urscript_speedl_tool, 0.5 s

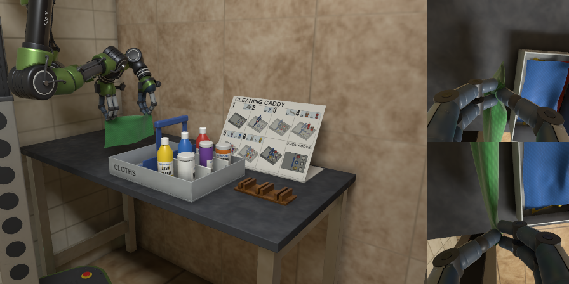R -413 283 1395, 2 100 -2, 77 -3 -63, 0, tips 0 -5 142, 12 8 145, -12 7 145. L -286 290 1555, 0 100 0, 77 0 -64, 0, tips 0 7 143, 12 -9 145, -12 -7 145. Base. Camera 489, 0 26 96, 100 0 0

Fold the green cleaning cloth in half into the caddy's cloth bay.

speedl(in_tool([-0.001, 0.053, 0.001, -0.06, 0.00, 0.00]), a=5) # right
rq_move(255) # right
set_thumb([0.000, 0.000, 0.000]) # right
set_index([0.000, 0.000, 0.000]) # right
set_middle([0.000, 0.000, 0.000]) # right
speedl(in_tool([-0.002, 0.048, -0.001, -0.01, 0.01, -0.02]), a=5) # left
rq_move(255) # left
set_thumb([0.000, 0.000, 0.000]) # left
set_index([0.000, 0.000, 0.000]) # left
set_middle([0.000, 0.000, 0.000]) # left
set_base([0.000, 0.000, 0.000])
